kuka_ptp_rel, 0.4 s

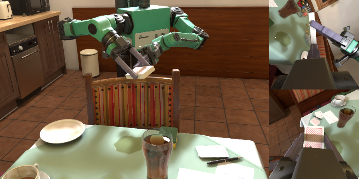R joints 70 93 -58 113 100 -49 12, 543 -353 248, 71 34 -62, 24 -94 -24, 61. L joints 69 -3 -71 77 -145 26 -80, 470 -324 233, 47 -86 -17, -20 -30 93, 0. Torso joints 668. Camera 1276 -830 557, -78 48 -40, 53 85 -3

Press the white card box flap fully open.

R: PTP_REL {A1 -0.07, A2 -0.04, A3 -0.06, A4 -0.11, A5 0.02, A6 0.10, A7 -0.10}
R: GRIP(57.1)
L: PTP_REL {A1 -1.96, A2 2.86, A3 -0.52, A4 2.55, A5 -1.01, A6 -0.98, A7 0.18}
